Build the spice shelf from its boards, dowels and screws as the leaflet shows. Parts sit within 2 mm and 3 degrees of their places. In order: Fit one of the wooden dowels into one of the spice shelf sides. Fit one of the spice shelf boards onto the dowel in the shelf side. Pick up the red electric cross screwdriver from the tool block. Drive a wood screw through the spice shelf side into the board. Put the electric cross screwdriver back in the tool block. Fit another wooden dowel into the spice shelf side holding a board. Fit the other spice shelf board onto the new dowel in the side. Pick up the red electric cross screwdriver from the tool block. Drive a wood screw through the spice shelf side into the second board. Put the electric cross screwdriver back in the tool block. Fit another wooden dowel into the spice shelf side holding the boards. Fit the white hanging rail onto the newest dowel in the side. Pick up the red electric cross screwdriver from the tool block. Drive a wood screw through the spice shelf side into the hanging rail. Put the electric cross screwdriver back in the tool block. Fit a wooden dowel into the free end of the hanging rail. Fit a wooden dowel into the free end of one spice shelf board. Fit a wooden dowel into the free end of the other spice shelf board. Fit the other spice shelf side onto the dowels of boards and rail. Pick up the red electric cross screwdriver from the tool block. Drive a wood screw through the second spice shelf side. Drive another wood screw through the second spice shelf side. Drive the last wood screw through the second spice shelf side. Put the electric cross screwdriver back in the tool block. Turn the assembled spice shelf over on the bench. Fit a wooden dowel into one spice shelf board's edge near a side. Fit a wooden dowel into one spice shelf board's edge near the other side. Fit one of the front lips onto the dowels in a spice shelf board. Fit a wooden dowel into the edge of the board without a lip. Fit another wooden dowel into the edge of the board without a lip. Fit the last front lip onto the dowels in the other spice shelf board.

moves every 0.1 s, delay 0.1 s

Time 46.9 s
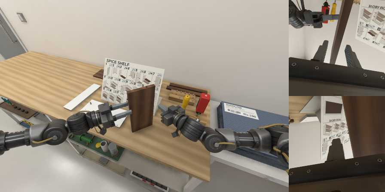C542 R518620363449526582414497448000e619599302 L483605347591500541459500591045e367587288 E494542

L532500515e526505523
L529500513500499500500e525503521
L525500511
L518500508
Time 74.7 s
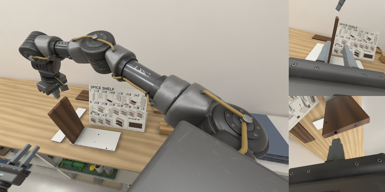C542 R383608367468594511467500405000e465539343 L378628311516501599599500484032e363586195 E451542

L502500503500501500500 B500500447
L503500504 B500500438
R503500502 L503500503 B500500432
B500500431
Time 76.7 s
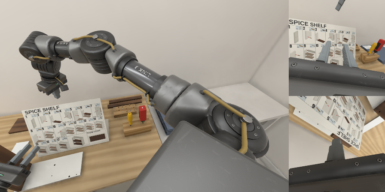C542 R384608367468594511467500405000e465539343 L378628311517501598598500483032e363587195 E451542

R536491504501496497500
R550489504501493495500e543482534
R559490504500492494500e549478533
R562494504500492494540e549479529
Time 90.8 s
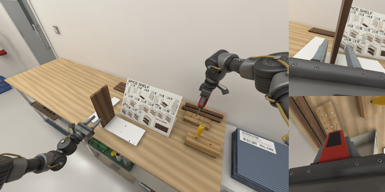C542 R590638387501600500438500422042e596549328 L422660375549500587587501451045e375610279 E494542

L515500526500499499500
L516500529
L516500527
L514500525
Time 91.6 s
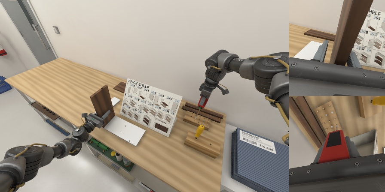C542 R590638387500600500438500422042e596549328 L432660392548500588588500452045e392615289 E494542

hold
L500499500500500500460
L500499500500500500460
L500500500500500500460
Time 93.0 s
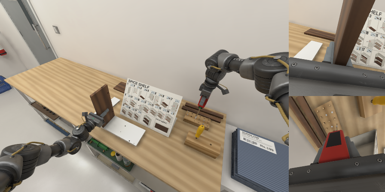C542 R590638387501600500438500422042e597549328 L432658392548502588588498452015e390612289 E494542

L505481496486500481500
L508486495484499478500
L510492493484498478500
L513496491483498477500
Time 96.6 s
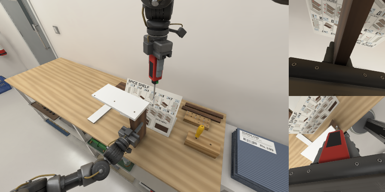C542 R505565354500600500550500413042e554490308 L492648355556500583417500556015e400634267 E494542

R449507479500486501500e466506498 L500502498
R463505484500489500500
R478503490500493500500
R491501495500497501500
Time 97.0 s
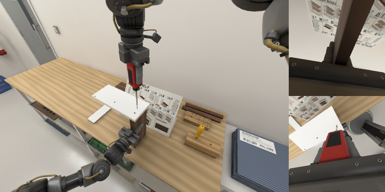C542 R487568347500600500564500424042e541492307 L493649356556500583417500556015e401635267 E494542

hold
hold
L501500500
hold
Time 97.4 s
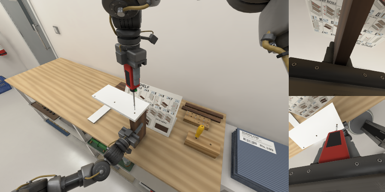C542 R486568346499600500566500425042e539492308 L492649355556500583417500556015e400635267 E494542

R499500499
R499502499
R500504499
R500506499
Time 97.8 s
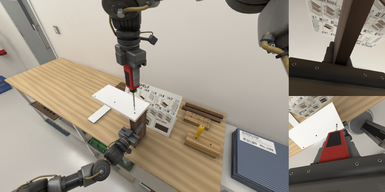C542 R485569346499600500566500425042e539492308 L492649356556500583417500556015e401635267 E494542

R499507499
R499507499
R500507499
R501507500
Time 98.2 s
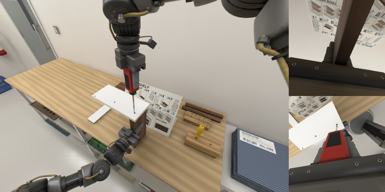C542 R485573346499600500566500425042e539494310 L492649356556500583417500556015e401635267 E494542

R501508500
R501508500
R501507500
R500505500
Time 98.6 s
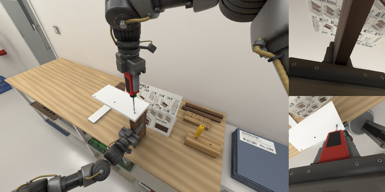C542 R485576346499600500566500424042e540496311 L492649356556500583417500556015e400635267 E494542

R500503499
hold
hold
hold
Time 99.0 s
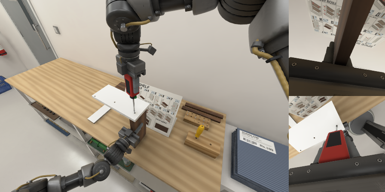C542 R485577346500600500566500425042e540497312 L492649356556500583417500556015e401635267 E494542

R501501500
R501503500
R501505500
hold
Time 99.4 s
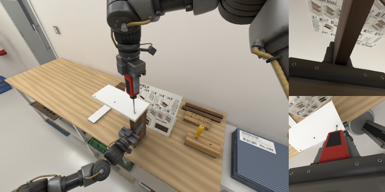C542 R485577346499600500566501425042e540497313 L492649356556500583417500556015e401635268 E494542

R500506500
hold
hold
hold
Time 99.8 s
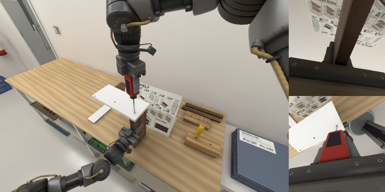C542 R485578346500600500566501425042e540497312 L492649356556500583417500556015e401635268 E494542

hold
R500506501
hold
hold
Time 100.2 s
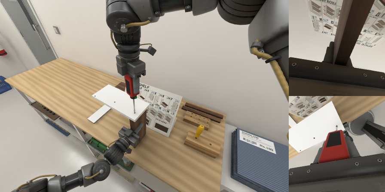C542 R485578346500600500566500425042e540497312 L492649356556500583417500556015e400635268 E494542

hold
hold
R500505500
hold
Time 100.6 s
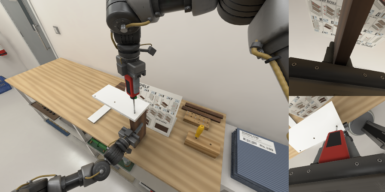C542 R485578346500600500566500425042e540497312 L492649356556500583417500556015e401635268 E494542

R500507500
R500509500
R500511500
R500512501
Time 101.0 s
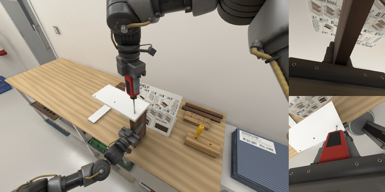C542 R485578346500600501566501425042e540497313 L492649356556500583417500556015e400635268 E494542

R499513501
R499513501
R499514501
hold
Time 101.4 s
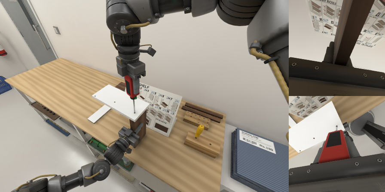C542 R485579346500600501566501425042e540498313 L492649356556500583417500556015e400635268 E494542

hold
R500513501
R500513501
R500514501
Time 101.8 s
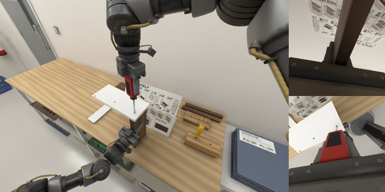C542 R485579346500600501566501425042e540498313 L492649356556500583417500556015e400635268 E494542

hold
hold
hold
R499514501
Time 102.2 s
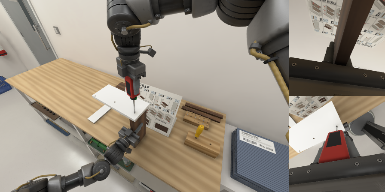C542 R485579346500600501566501425042e540498314 L492649356556500583417500556015e400635268 E494542

hold
hold
hold
R500514501
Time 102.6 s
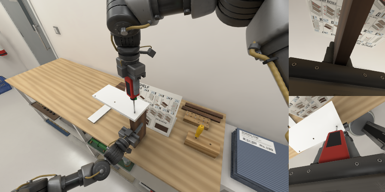C542 R485580346500600501566501425042e540498314 L492649356556500583417500556015e400635268 E494542

hold
hold
hold
R499514501
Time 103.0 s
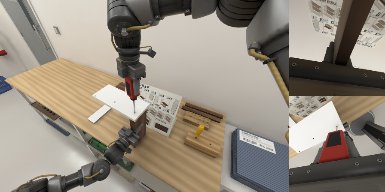C542 R485580346500600501566501425042e540498314 L492649356556500583417500556015e400635268 E494542

hold
hold
R500514501
hold
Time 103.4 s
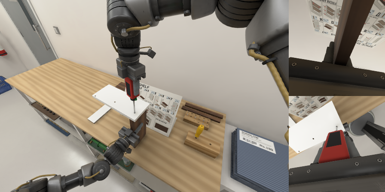C542 R485580346500600501566501425042e540498314 L492649356557500582418500557015e400635268 E494542

hold
R499514501
hold
hold
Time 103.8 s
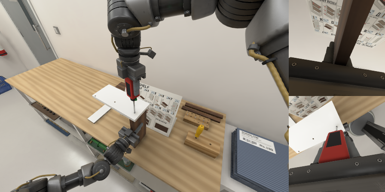C542 R485581346500600501566501425042e540499314 L492649356557500582418500557015e400635268 E494542

R500514501
hold
R500514501
hold
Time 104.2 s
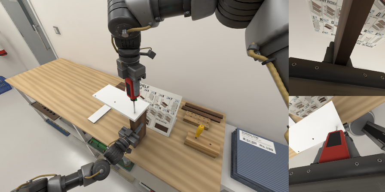C542 R485581346500600501566501425042e540499314 L492649356557500582418500557015e400635268 E494542

hold
R499514501
hold
hold
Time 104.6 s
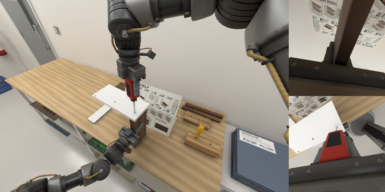C542 R485581346500600501566501425042e540499314 L492649356557500582418500557015e400635268 E494542

R500514501
hold
hold
hold
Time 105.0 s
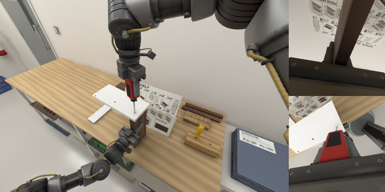C542 R485582346500600501567501425042e540499315 L492649356557500582418500557015e400635268 E494542

R499514501
hold
hold
R500514501
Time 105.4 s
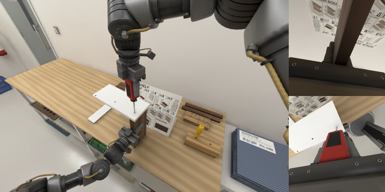C542 R485582346500600501567501426042e540499315 L492649356558500582418500558015e400634268 E494542

hold
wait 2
R499513501
R499510501499501500500
R500504501
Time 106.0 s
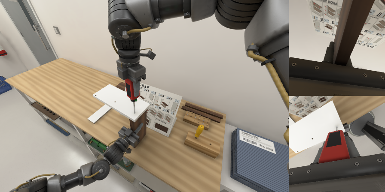C542 R485582346500600501567501426042e540499314 L492649356558500582418500558015e400634268 E494542

R501497501499501500500
R506488501499502500500 L499498501
R515481499500503500500 L500495500
R530482497500506499500 L499491500503499504500
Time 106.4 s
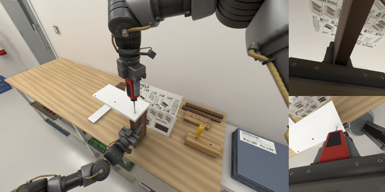C542 R486580345500600499566500425042e541498313 L493649355557500582418500557015e401635267 E494542

R542488494500509500500 L501487499506500509500
R553494494500512500500 L501489500510500514500
R561499494500513500500e558496500 L502494500513500519500
R564503494500514500500e559498497 L502498500515500522500
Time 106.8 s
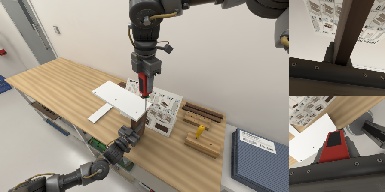C542 R504575344500600500555500417042e563494313 L492646355556501583418484556015e399633269 E494542

R563505494500515500500e558501495 L502500499515500523500
R562506493500515499500e557505494 L502501498515500523500
R561509493499514499500e554508492 L503501498515501522500
R561512493499514500500e554511489 L503502498515501521500
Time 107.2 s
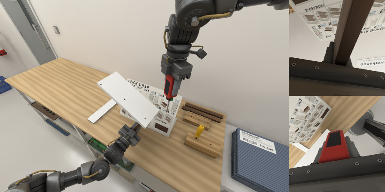C542 R530578342500600500537500407042e586496310 L493646355556502583430447549015e399631272 E494542

R560515494500514500500e552514488 L503502498514500520500
R560519494500515499500e549516487 L505502498514500521500
R559522494500515499500e547519487 L505502499514500521500
R555526493500514500500e544523487 L505503498514500521500
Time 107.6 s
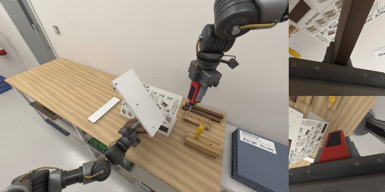C542 R551584340500600500520500402042e602501307 L494647355556502583448423537015e399630274 E494542

R553530494500514500500e542526487 L504501498514500520500
R550535494500514499500e537528488 L504502498513500519500
R547539494500514499500e534530489 L504502498514501519500
R540541495500514500500e529531491 L505502498514501520500
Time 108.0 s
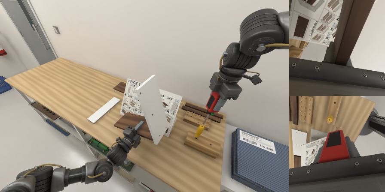C542 R573597339500600499500499400042e619511301 L496649354555503583476405520015e401630277 E494542

R535543496500514500500e524531493 L505500498514500520500
R530548496500514499500e519531496 L505501497513500520500
R526552496501514499500e518538498 L505501498514500519500
R521554497501514500500e515541500 L505500499514501519500
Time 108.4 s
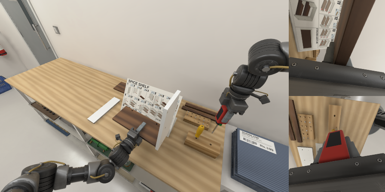C542 R588615337500600499480499402042e630524298 L498650354555504583508400499015e403628279 E494542

R516553497500513500500e512541501 L505500498514501519500
R510542498500510500500e508534501 L505500498514500519500
R505527499501507500500 L504500498514500519500
R501512499 L503499498514500519500
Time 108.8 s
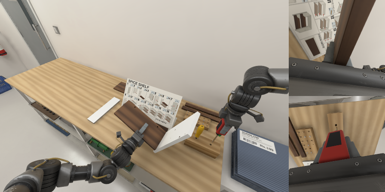C542 R596638336500600499462499408042e635542299 L501651353555503584541412476015e406627282 E494542

L503499497514501519500
L503499497514501519500
L503499498513500519500e505494509
L503499499513500519500
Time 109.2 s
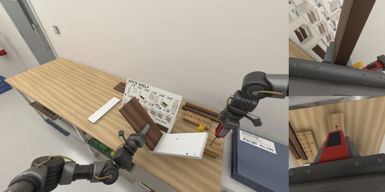C542 R596640336500600500460500408042e635543299 L502652353555502583562433460015e408626285 E494542

L503500499513500519500
L502500499513501518500
L502500498513501518500
L501503498512500517500
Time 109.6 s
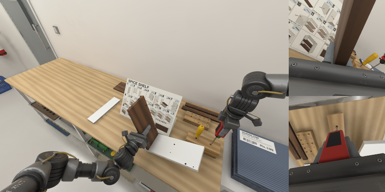C542 R596640336500600499460499408042e635543299 L503653353555502584580468449015e410624288 E494542

L500507498511500515500
L500511499508500511500
L501513498505501507500
L500511498502500502500
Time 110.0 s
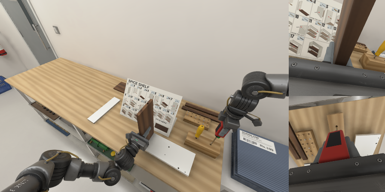C542 R596640336500600499460500408042e635543299 L504656353554501584584493446015e413625288 E494542

L499508498500500500500
L499505499
L500502499500500499500
hold
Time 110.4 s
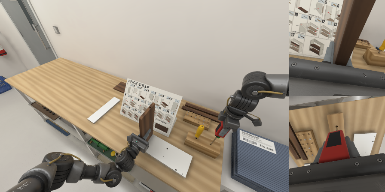C542 R596640336500600499460500408042e635543299 L504660353555501584584498445015e415626287 E494542

hold
hold
R499500500
R499502500 L499500500
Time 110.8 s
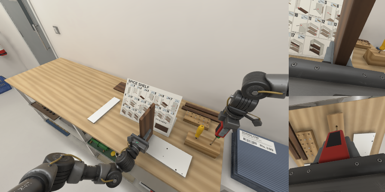C542 R596640336500600499460500408042e635543299 L504660353554500584584499446015e415627287 E494542

R499505501
R500509500501500501500e502510499
R500514500e501515500
R500518500e501515501
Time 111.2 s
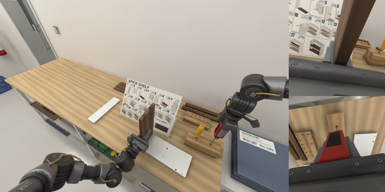C542 R596644336499600500460500408042e635546299 L504661353555500584584499445015e415627287 E494542

R500522500
R499524499
R499524499e497521503
R499521499500500500500
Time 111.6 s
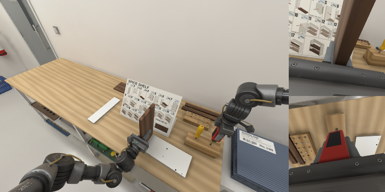C542 R596654336500600500460500408042e635553301 L504661353555500584584499445015e415627287 E494542

R500514500
R500507500
hold
R499500499
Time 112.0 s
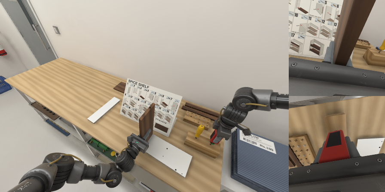C542 R596658337499600500460500408042e634556302 L504660353555500584584499445015e415627287 E494542

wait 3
L500500499
hold
R499501500499500500524 L500502499499500501517
hold
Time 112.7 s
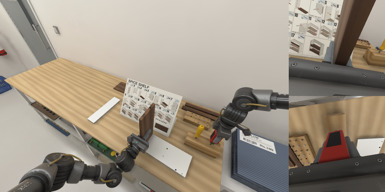C542 R596658337500600500460500408042e634556301 L504660353555500584584499445015e415627287 E494542

L500502500499500500500
hold
R501499500 L500500499
R500496500 L498500496
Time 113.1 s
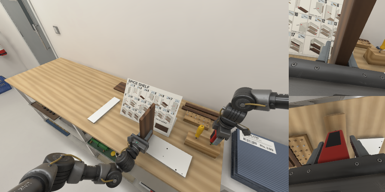C542 R596658337500600500460500408066e634556302 L504661353555501584584499445032e415627287 E494542

R500490500 L495500492
R499480500 L489499483
R499469500 L482499474e482501492
R500459500 L476500465e476502488
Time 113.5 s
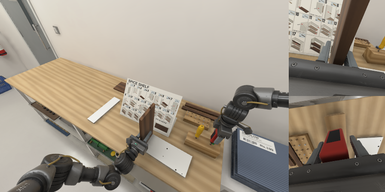C542 R596655336500600500460499408066e634554301 L502661349555501584584499445032e412627285 E494542

R500454502 L475499462
R500455512500500500500 L480499468e478506481
R500460523 L487499480e483507481
R500471535e483477516 L493500492
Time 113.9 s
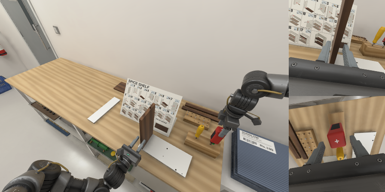C542 R596637339499600500460500408066e636546299 L493660336555501584584499445032e403629280 E494542

R500483545e475479524
R500495552e469488530 L500500501
R500506554e467501532
R501518551e466513532
